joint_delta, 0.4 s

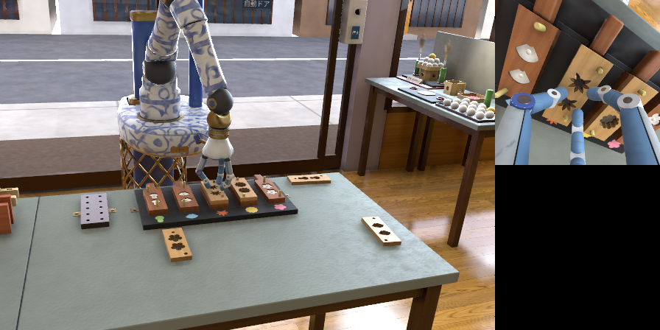R joints -3 36 17 121 -23 27 -53, 432 111 64, 0 -1 -100, 0 100 -1, 32, tips 0 -25 146, 20 12 145, -21 12 145. Torso joints 576. Base. Camera 1715 -233 664, -88 30 -37, 30 95 5

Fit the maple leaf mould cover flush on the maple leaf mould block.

R493515492497493488506504t500499501i503501501m498501501
